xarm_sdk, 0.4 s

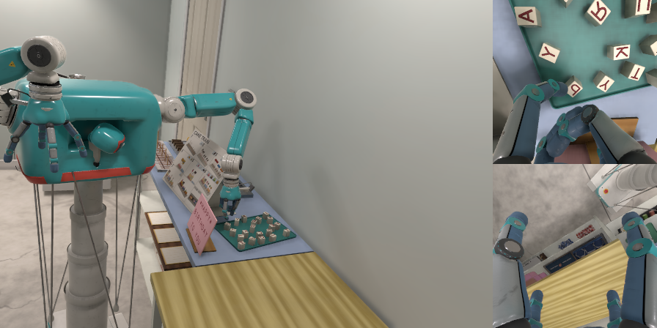R 442 -197 441, 0 0 -100, 0 100 0, 126, tips 0 -73 123, 72 0 123, 0 72 123, -72 0 123. L 248 468 70, 9 5 -99, 85 51 11, 0, tips 0 -24 80, 20 0 123, 0 5 96, -21 0 124. Base. Camera 1288 -327 759, -73 59 -34, 58 80 15
right.set_servo_cartesian([442.2, -197.2, 441.5, 180.0, -0.1, -179.9])
right.set_gripper_position(850)
right.move_thumb(0.0, -72.6, 123.2)
right.move_index(72.4, 0.0, 123.3)
right.move_middle(0.0, 72.4, 123.3)
right.move_ring(-72.4, 0.0, 123.3)
left.set_servo_cartesian([248.1, 467.7, 69.6, 173.9, 0.2, 120.7])
left.set_gripper_position(0)
left.move_thumb(0.0, -23.8, 79.5)
left.move_index(20.3, 0.0, 123.4)
left.move_middle(0.0, 5.3, 95.8)
left.move_ring(-20.6, 0.0, 123.7)
base.move(0.0, 0.0, 0.0)

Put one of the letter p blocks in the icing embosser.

right.set_servo_cartesian([441.9, -197.0, 441.6, 180.0, -0.1, -179.9])
left.set_servo_cartesian([247.5, 464.3, 53.8, 174.0, 0.2, 120.8])
left.move_thumb(0.0, -23.5, 84.3)
left.move_index(20.3, 0.0, 123.6)
left.move_middle(0.0, 12.0, 85.3)
left.move_ring(-20.5, 0.0, 123.7)
